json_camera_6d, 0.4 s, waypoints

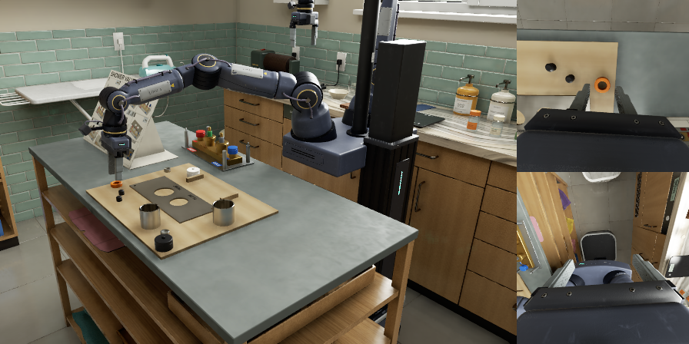R 185 -530 1797, -1 92 38, 76 -24 60, 110. L -432 4 1320, -9 94 33, -59 -32 74, 47. Base. Camera 563, 1 -92 -38
{"right": {"position": [0.185, -0.530, 1.797], "rotation": [-0.649, -0.296, 0.701, 0.761, -0.242, 0.602], "gripper": 0.110}, "left": {"position": [-0.432, 0.004, 1.320], "rotation": [-0.803, 0.127, -0.583, -0.589, -0.319, 0.742], "gripper": 0.047}, "base": [0.000, 0.000, 0.000]}

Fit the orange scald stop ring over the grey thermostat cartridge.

{"right": {"position": [0.185, -0.530, 1.797], "rotation": [-0.649, -0.296, 0.701, 0.761, -0.241, 0.602], "gripper": 0.110}, "left": {"position": [-0.431, 0.028, 1.329], "rotation": [-0.802, 0.127, -0.583, -0.590, -0.319, 0.742], "gripper": 0.047}, "base": [0.000, 0.000, 0.000]}
